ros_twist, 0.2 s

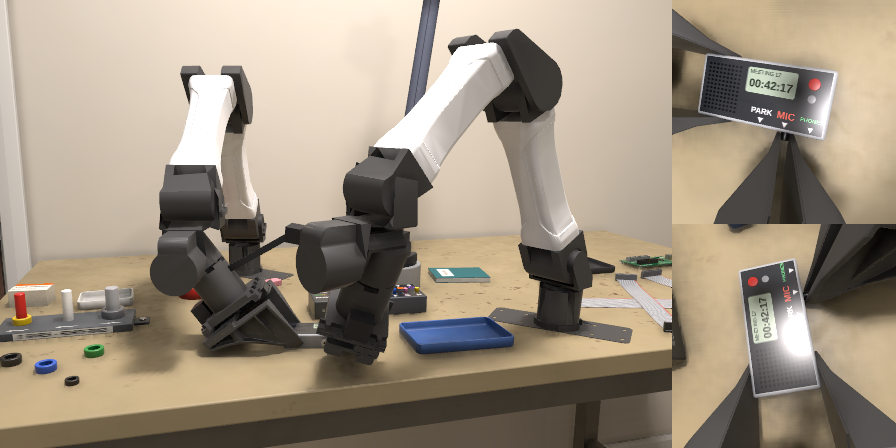R 320 0 15, -31 50 -81, 85 52 0, 49. L 320 71 16, -16 -41 -90, -49 83 -29, 8. Camera 950 430 302, -85 -49 -18, -50 86 0

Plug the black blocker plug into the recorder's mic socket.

right_twist: {linear: {x: 0.000, y: 0.000, z: 0.000}, angular: {x: 0.00, y: 0.00, z: -0.01}}
right_gripper: {position: 0.039}
left_twist: {linear: {x: 0.000, y: 0.000, z: 0.000}, angular: {x: 0.00, y: 0.00, z: 0.00}}
left_gripper: {position: 0.021}
